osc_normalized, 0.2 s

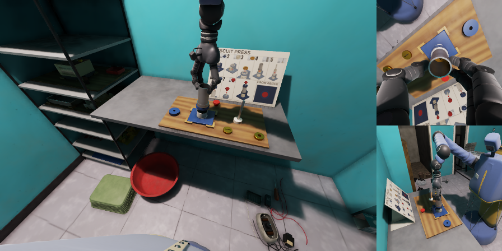R 684 169 190, 0 1 -100, 54 84 0, 42, tips 0 -33 176, 15 31 178, -15 32 178. Base. Camera 135 29 471, 68 27 -68, 37 -93 0

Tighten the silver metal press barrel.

[-0.007, 0.003, 0.003, 0.012, -0.001, -0.241, 0.42, 0.000, -0.065, 0.013, 0.000, 0.051, 0.007, 0.000, 0.051, 0.007, 0.000, 0.000, 0.000]
